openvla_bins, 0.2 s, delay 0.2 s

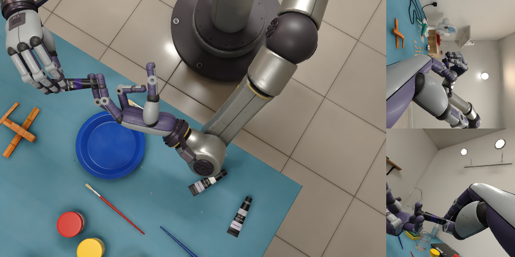R -258 -88 714, 40 84 36, 9 36 -93, 2, tips 16 38 137, 23 56 137, 6 57 137, -12 55 132. L -136 -103 720, -23 -88 -42, 97 -17 -18, 96, tips 17 6 137, 26 -94 140, 5 -119 138, -11 -31 88. Camera 1683, 0 -17 -99

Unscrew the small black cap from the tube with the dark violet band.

128 128 128 128 128 128 0 128 128 128 128 128 128 128 128 128 128 128 128 128 128 128 128 128 128 233 128 128 128 128 130 128 128 133 130 128 128 128
